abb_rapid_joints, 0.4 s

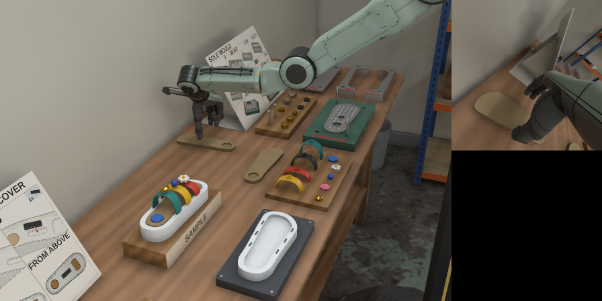R joints -21 45 40 -37 -90 97, 741 118 62, 0 0 -100, 25 -97 0, 84, tips 20 5 149, 30 108 150, 8 108 150, -13 48 80. Torso joints 717. Base. Camera -365 1301 879, 57 -66 -49, -77 -64 -4
MoveAbsJ [-20.9,45.4,40.4,-37.0,-90.3,97.4], vmax, fine, tool0;
g_MoveTo 84.0;
Set_thumb [19.7,4.6,148.7];
Set_index [30.2,107.6,149.9];
Set_middle [8.1,108.0,149.8];
Set_ring [-13.0,48.2,79.7];
Set_torso [716.9];
Set_base [0.0,0.0,0.0];

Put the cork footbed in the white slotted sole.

MoveAbsJ [-21.5,47.1,37.4,-36.9,-89.9,99.0], vmax, fine, tool0;
g_MoveTo 83.9;
Set_index [30.3,108.1,149.9];
Set_middle [8.2,107.8,149.8];
Set_ring [-13.0,48.2,79.6];
